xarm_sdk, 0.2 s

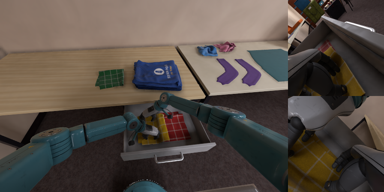R 513 -72 673, 0 0 -100, 0 100 0, 36, tips 15 22 125, 21 72 125, 4 73 125. L 398 -72 672, 0 0 -100, 0 100 0, 36, tips 15 -22 124, 21 -72 126, 4 -73 126. Base. Head -6 49. Camera 158 -8 1330, 66 -7 -75, -10 -99 0
right.set_servo_cartesian([512.7, -72.2, 673.0, -180.0, 0.0, 180.0])
right.set_gripper_position(317)
right.move_thumb(15.0, 21.5, 124.6)
right.move_index(21.0, 72.1, 125.3)
right.move_middle(4.1, 72.6, 125.4)
left.set_servo_cartesian([397.7, -72.2, 672.2, 179.7, 0.0, -179.9])
left.set_gripper_position(315)
left.move_thumb(14.9, -21.7, 124.4)
left.move_index(21.0, -72.1, 125.6)
left.move_middle(4.2, -72.5, 125.5)
base.move(0.0, 0.0, 0.0)
head.move(-5.7, 48.7)

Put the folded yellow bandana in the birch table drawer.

right.set_servo_cartesian([512.5, -72.0, 670.1, -180.0, 0.0, 180.0])
right.set_gripper_position(319)
right.move_thumb(15.1, 21.2, 124.6)
right.move_index(21.0, 72.2, 125.3)
right.move_middle(4.1, 72.7, 125.3)
left.set_servo_cartesian([397.6, -72.2, 669.7, 179.7, 0.1, -179.9])
left.set_gripper_position(319)
left.move_thumb(14.9, -21.0, 124.8)
left.move_index(20.9, -72.2, 125.5)
left.move_middle(4.2, -72.6, 125.5)
